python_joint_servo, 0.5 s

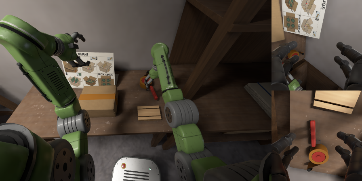R joints -14 20 75 16 53 -143 -41, 590 -83 176, 1 -4 -100, -35 94 -4, 90, tips 19 -53 146, 18 53 146, -18 53 146, -18 -53 147. L joints 22 -1 82 86 131 157 -63, 532 300 439, 79 0 -62, 61 18 77, 86, tips 19 51 146, 18 -51 147, -18 -51 146, -18 51 146. Torso joints 658. Base. Head 5 52. Camera 109 8 717, 61 5 -79, 9 -100 0
right.servo_j([-0.242, 0.341, 1.312, 0.280, 0.933, -2.495, -0.721])
right.gripper.move(0.090)
right.move_thumb(0.019, -0.053, 0.146)
right.move_index(0.018, 0.053, 0.146)
right.move_middle(-0.018, 0.053, 0.146)
right.move_ring(-0.018, -0.053, 0.147)
left.servo_j([0.382, -0.012, 1.432, 1.501, 2.281, 2.749, -1.105])
left.gripper.move(0.086)
left.move_thumb(0.019, 0.051, 0.146)
left.move_index(0.018, -0.051, 0.147)
left.move_middle(-0.018, -0.051, 0.146)
left.move_ring(-0.018, 0.051, 0.146)
torso.move(0.658)
base.move(0.000, 0.000, 0.000)
head.move(0.087, 0.907)

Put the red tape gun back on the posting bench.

finish()
